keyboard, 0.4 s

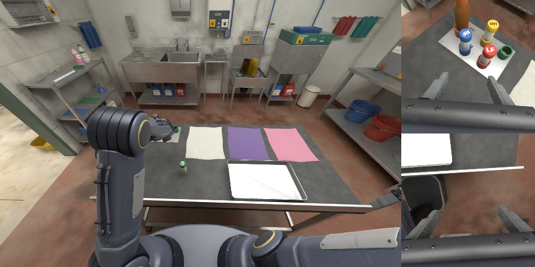R 566 416 129, 0 100 0, 100 0 0, 110. L -229 569 552, -33 77 54, 85 -1 53, 73. Base. Head 0 45. Camera 709, 0 70 71, 100 0 0

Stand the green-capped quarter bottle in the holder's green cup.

L> d59 f1 s72 k3 q5 l2
